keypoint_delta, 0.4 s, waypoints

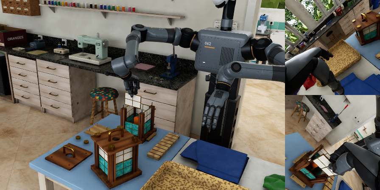R -37 553 1390, 17 98 -3, 43 -5 90, 0, tips 17 40 122, 24 53 124, 6 53 124, -14 43 57. L 324 542 1092, 0 100 0, 53 0 85, 96, tips 17 13 122, 29 -106 123, 6 -107 125, -18 -107 121. Base. Camera 824, 1 37 93, 100 -3 0

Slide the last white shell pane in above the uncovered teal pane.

R499533500500500499500500499t506535481i498479489m500484491r500500500 L500500500 B500500500
